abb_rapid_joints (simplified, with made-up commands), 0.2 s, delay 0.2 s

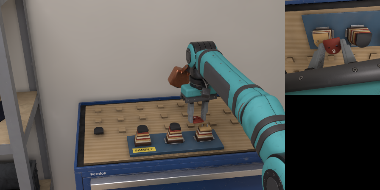R joints -27 -9 98 1 91 -6, 503 225 107, -1 1 -100, -54 84 1, 36. Base. Camera -551 118 705, 86 24 -44, 27 -96 -1
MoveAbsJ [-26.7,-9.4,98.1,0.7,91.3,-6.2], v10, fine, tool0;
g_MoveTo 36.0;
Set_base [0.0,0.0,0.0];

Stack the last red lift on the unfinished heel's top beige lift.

MoveAbsJ [-23.4,-9.7,99.3,-0.1,90.4,0.3], v80, fine, tool0;
g_MoveTo 26.4;
Set_base [0.0,0.1,0.0];
